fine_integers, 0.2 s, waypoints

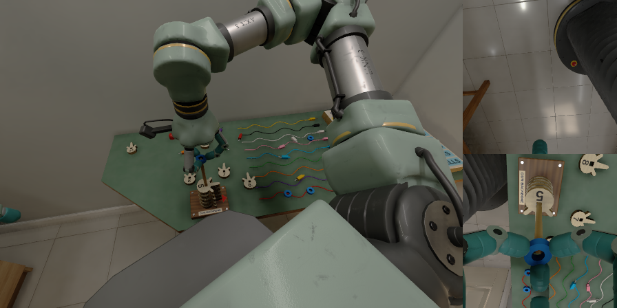R 359 -141 237, 0 0 -100, 65 -76 0, 19, tips 0 -18 132, 15 9 132, -15 8 132. L 348 241 339, 0 0 -100, 0 -100 0, 142, tips 0 82 147, 71 -41 147, -71 -41 147. Base. Head -34 50. Camera 88 -42 597, 53 -36 -77, -56 -83 0
35932,-14082,23650,-29449,-10816,-18,1924,0,-1838,13171,1537,872,13184,-1454,844,13184,34779,24118,33947,31405,15,9,14210,0,8200,14657,7109,-4105,14653,-7109,-4104,14653,0,0,0,-5986,8768

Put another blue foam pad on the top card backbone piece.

35947,-14092,22863,-29453,-10814,-13,394,0,-1639,13058,1192,714,13013,-1161,636,12987,34801,24085,33940,31417,15,2,14210,0,8202,14656,7109,-4105,14653,-7109,-4104,14653,10,11,0,-5986,8768
